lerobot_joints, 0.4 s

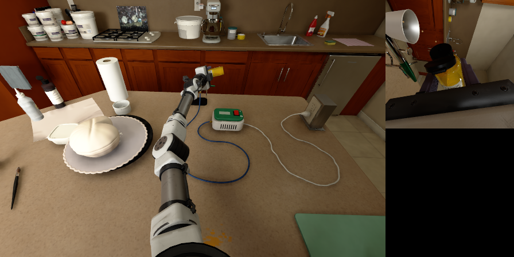R joints -15 75 54 38 -90 -17 108, 1143 -95 1092, 90 -43 -10, 22 25 94, 43. Torso joints 680. Base. Head 0 42. Camera 254 0 1478, 74 0 -67, 0 -100 0
{"j1.pos": -15.4, "j2.pos": 74.5, "j3.pos": 53.9, "j4.pos": 38.2, "j5.pos": -89.5, "j6.pos": -17.1, "j7.pos": 108.5, "grip.pos": 39, "t1.pos": 679.9, "forward.pos": 0.0, "left.pos": 0.0, "turn_left.pos": 0.0, "pan.pos": 0.0, "tilt.pos": 41.9}

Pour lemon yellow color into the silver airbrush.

{"j1.pos": -13.9, "j2.pos": 71.6, "j3.pos": 43.3, "j4.pos": 37.8, "j5.pos": -100.0, "j6.pos": -17.1, "j7.pos": 113.9, "grip.pos": 38, "t1.pos": 679.4, "forward.pos": -0.1, "left.pos": 0.2, "turn_left.pos": 0.0, "pan.pos": 0.0, "tilt.pos": 41.9}
